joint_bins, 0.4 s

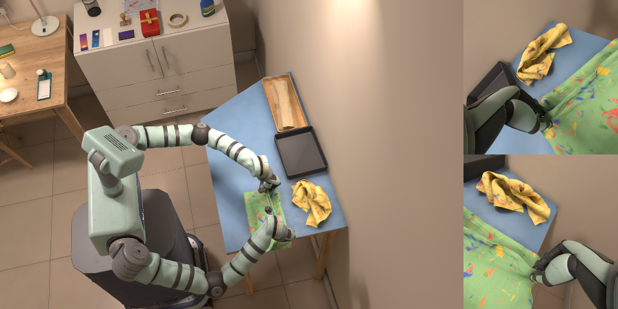R joints 56 28 -19 81 79 -124 86, 591 -176 45, -33 18 -93, 92 -18 -36, 0, tips 13 32 105, 18 41 105, 3 41 106. L joints 78 23 -54 67 87 -108 93, 591 32 46, -35 -4 -94, -93 -10 35, 0, tips 13 -29 105, 18 -41 105, 3 -40 106. Torso joints 223. Base. Camera 431 -734 1616, 2 53 -85, 98 -19 -9

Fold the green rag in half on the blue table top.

129 127 128 125 126 131 125 0 128 128 128 128 128 128 128 128 128 129 126 128 123 129 129 125 0 128 128 128 128 128 128 128 128 128 128 128 128 128
